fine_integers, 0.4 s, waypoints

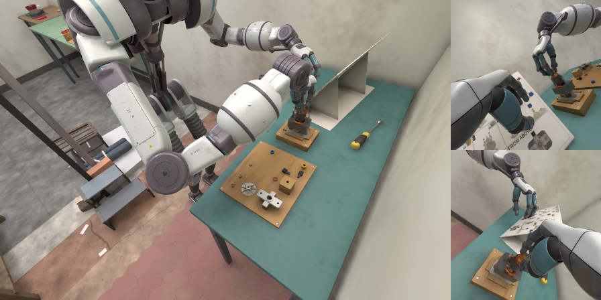R 570 183 977, 12 8 -99, 0 100 8, 10, tips 21 43 153, 34 75 154, 8 73 154. L 498 394 958, 53 -31 -79, -67 41 -61, 40, tips 21 -28 153, 30 -89 155, 6 -89 154. Base. Camera 802 -479 1524, -48 45 -76, 78 62 -12
57002,18339,97736,104,30234,1241,1029,2141,4347,15279,3415,7546,15403,798,7285,15440,49842,39385,95806,-13223,23518,-8008,4048,2148,-2778,15322,2963,-8854,15467,597,-8877,15431,0,0,0

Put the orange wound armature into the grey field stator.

57030,18346,95843,107,30226,1244,0,2181,6944,14282,3091,6103,14942,795,5978,14825,49821,39359,95819,-13220,23517,-8007,4087,2161,-2741,15328,2959,-8845,15429,550,-8866,15439,-2,0,0
